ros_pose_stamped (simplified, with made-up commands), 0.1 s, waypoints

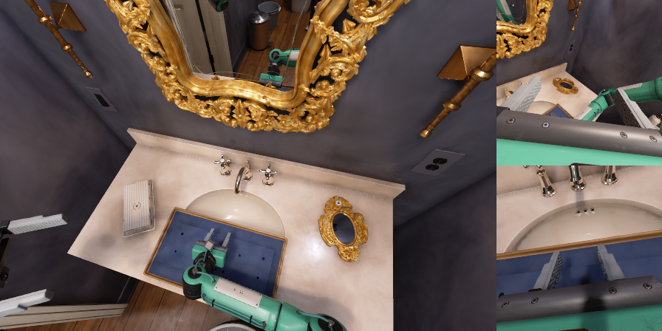R 607 -116 87, 76 -29 -58, -37 -93 -1, 54. L 480 65 594, 17 -96 -22, -97 -20 14, 110. Camera 381 -262 947, 50 1 -86, -12 -99 -8
right_pose: {position: {x: 0.6073, y: -0.1160, z: 0.0868}, orientation: {x: 0.872, y: -0.170, z: 0.452, w: 0.081}}
right_gripper: {position: 0.0536}
left_pose: {position: {x: 0.4798, y: 0.0647, z: 0.5942}, orientation: {x: 0.631, y: -0.461, z: 0.449, w: 0.435}}
left_gripper: {position: 0.1100}

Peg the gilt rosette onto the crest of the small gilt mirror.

right_pose: {position: {x: 0.5999, y: -0.0478, z: 0.0792}, orientation: {x: 0.873, y: -0.166, z: 0.453, w: 0.078}}
left_pose: {position: {x: 0.4799, y: 0.0651, z: 0.5942}, orientation: {x: 0.630, y: -0.461, z: 0.449, w: 0.435}}
